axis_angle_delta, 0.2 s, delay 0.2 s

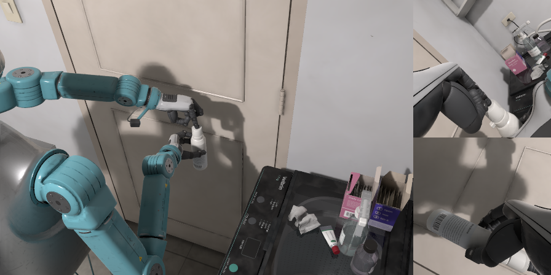R 474 -297 133, 68 -56 -47, 63 77 0, 38, tips 18 20 124, 22 74 126, 5 73 125. L 470 -299 229, 17 -42 -89, -34 82 -46, 0, tips 21 -44 80, 17 -47 124, 6 -43 75. Camera -332 -714 1090, 63 30 -71, 38 -92 -5

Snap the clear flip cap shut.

right position: 0.0 0.0 0.1; rotation: -0.34 -0.79 0.51 0.2; gripper: 2.4; thumb: 0.1 4.1 -1.6; index: -0.2 -2.8 -0.9; middle: 0.0 -1.5 -0.5
left position: 0.0 0.0 -1.0; rotation: 0.95 0.25 0.17 0.1; thumb: 0.0 0.0 0.0; index: -0.1 -0.1 0.1; middle: 0.0 0.0 0.0
